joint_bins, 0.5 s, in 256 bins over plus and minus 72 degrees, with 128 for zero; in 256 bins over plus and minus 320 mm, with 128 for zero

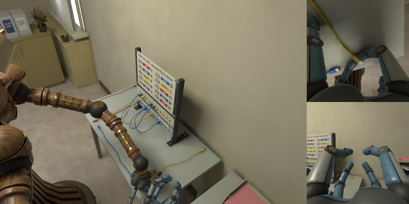R joints 92 85 -124 104 68 57 142, 676 -512 1130, 82 38 42, 57 -52 -64, 50, tips 0 -34 178, 35 0 179, 0 35 179, -35 0 179. L joints -18 75 -98 58 80 -75 -159, 599 -318 779, 1 0 -100, 53 -85 0, 10, tips 0 14 161, 139 0 164, 0 -15 161, -137 0 165. Torso joints 322. Base. Camera 374 -921 2049, 33 68 -65, 91 -42 2

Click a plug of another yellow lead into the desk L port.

128 128 128 128 128 128 128 64 128 128 128 128 128 128 128 128 128 128 128 128 130 130 129 132 128 126 129 0 128 128 128 126 128 129 128 128 128 132 128 130 128 128 128 128
